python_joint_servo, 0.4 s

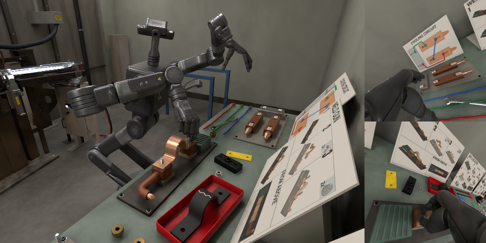R joints 45 98 -17 131 70 -94 80, 381 -442 79, 1 0 -100, 70 -71 1, 1, tips 17 36 124, 17 59 124, 7 45 63, -10 42 56, -22 42 51. L joints 119 3 -60 79 65 -114 66, 502 -44 267, 0 0 -100, -100 0 0, 96, tips 15 12 123, 21 -106 124, 4 -106 125, -13 -107 122, -28 -104 102. Torso joints 182. Base. Camera 537 -1096 437, -25 88 -40, 96 28 1
right.servo_j([0.789, 1.712, -0.296, 2.282, 1.228, -1.637, 1.389])
right.gripper.move(0.001)
right.move_thumb(0.017, 0.036, 0.124)
right.move_index(0.017, 0.059, 0.124)
right.move_middle(0.007, 0.045, 0.063)
right.move_ring(-0.010, 0.042, 0.056)
right.move_little(-0.022, 0.042, 0.051)
left.servo_j([2.082, 0.045, -1.043, 1.377, 1.143, -1.988, 1.159])
left.gripper.move(0.096)
left.move_thumb(0.015, 0.012, 0.123)
left.move_index(0.021, -0.106, 0.124)
left.move_middle(0.004, -0.106, 0.125)
left.move_ring(-0.013, -0.107, 0.122)
left.move_little(-0.028, -0.104, 0.102)
torso.move(0.182)
base.move(0.000, 0.000, 0.000)

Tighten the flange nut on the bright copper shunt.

right.servo_j([0.845, 1.496, -0.256, 2.266, 1.113, -1.968, 1.489])
right.gripper.move(0.000)
right.move_thumb(0.017, 0.043, 0.121)
right.move_index(0.017, 0.053, 0.122)
right.move_ring(-0.011, 0.042, 0.057)
left.servo_j([2.081, 0.046, -1.042, 1.381, 1.144, -1.990, 1.161])
base.move(0.000, 0.000, -0.001)
